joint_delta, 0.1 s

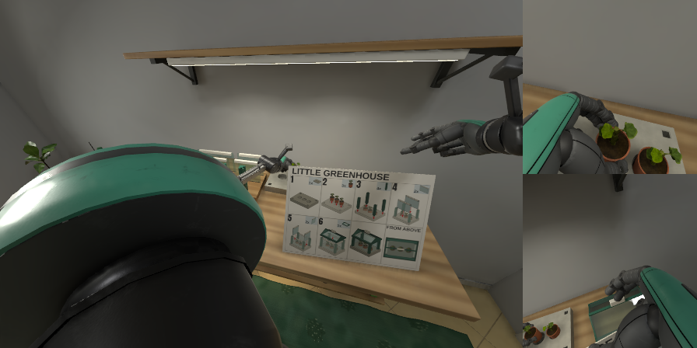R joints 94 3 -83 62 81 -40 70, 588 227 368, -12 73 -67, 99 15 -1, 66, tips 15 6 124, 24 87 126, 6 87 125, -10 40 66, -22 39 60. L joints 4 48 9 74 38 -31 72, 541 600 86, 67 -28 -69, -38 -92 0, 39, tips 15 -19 124, 24 -72 126, 7 -73 126, -10 -43 56, -22 -42 51. Torso joints 335. Base. Head 60 35. Camera 64 76 586, 39 70 -60, 86 -51 -4

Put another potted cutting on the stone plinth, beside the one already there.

R500500500500500500500499t500500500i499500500r500500500l500500500 L501499500500497498501485t501488498i499507499m500508498r500500500l501500500 B500500500 E500500
